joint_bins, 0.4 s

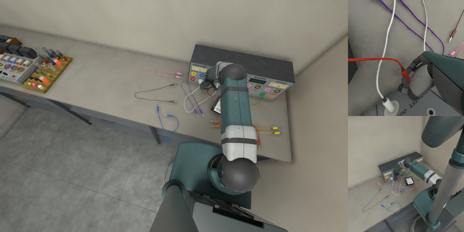R joints -11 76 66 20 -99, 701 86 892, 44 -52 -73, -9 79 -61, 2, tips 18 34 106, 18 58 107, 7 45 63. Torso joints 850. Base. Camera -2 189 1778, 40 11 -91, 26 -96 0

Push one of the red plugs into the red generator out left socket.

128 135 110 147 121 0 128 128 128 128 128 128 128 128 128 128 128 128 128
